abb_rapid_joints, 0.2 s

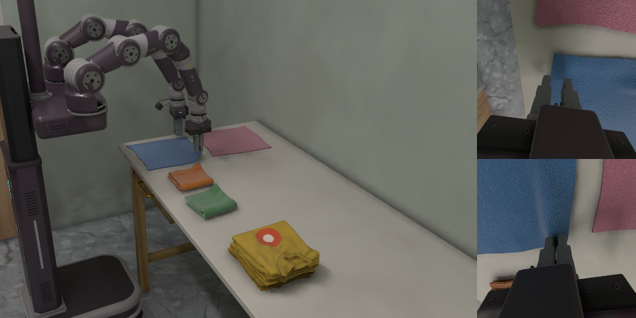R joints -10 66 5 85 0 24 -80, 505 -106 829, 0 0 -100, 100 0 0, 7. L joints -8 56 30 64 0 30 0, 514 122 819, 0 0 -100, -14 -99 0, 19. Torso joints 776. Base. Camera -296 -1791 1648, 46 78 -42, 87 -50 3
T_ROB_R: MoveAbsJ [-10.5,65.7,4.5,85.4,0.5,24.1,-80.0], vmax, fine, tool0;
T_ROB_R: g_MoveTo 7.1;
T_ROB_L: MoveAbsJ [-8.4,56.4,30.0,63.9,0.1,29.6,0.2], vmax, fine, tool0;
T_ROB_L: g_MoveTo 19.0;
Set_torso [775.8];
Set_base [0.0,0.0,0.0];

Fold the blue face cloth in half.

T_ROB_R: g_MoveTo 4.0;
T_ROB_L: MoveAbsJ [-8.5,56.9,29.8,63.5,0.2,29.9,8.2], vmax, fine, tool0;
T_ROB_L: g_MoveTo 23.0;
Set_base [0.0,0.1,0.0];
